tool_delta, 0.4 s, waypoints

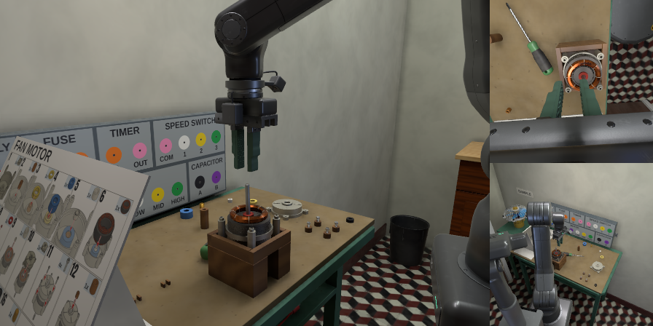R 1 155 621, 0 100 0, 75 0 -66, 22. Base. Camera 381, 0 24 97, 100 1 0

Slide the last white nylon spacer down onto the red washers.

R589397555500500500510 B500500500
